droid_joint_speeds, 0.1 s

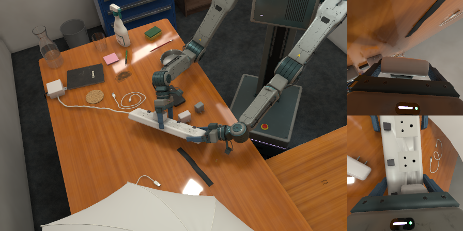R joints 30 22 82 39 -77 -94, 742 -366 84, 58 28 -77, 81 -5 59, 95. L joints 54 -21 22 63 -60 53, 754 -223 81, 14 -94 -32, 85 -5 53, 110. Torso joints 708. Camera 1492 95 1282, -53 -30 -79, -38 92 -9

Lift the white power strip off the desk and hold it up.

[0.00, 0.00, 0.00, 0.00, 0.00, 0.00, 0.23, 0.19, -0.01, -0.37, 0.17, 0.10, -0.20, 0.00, -0.001]
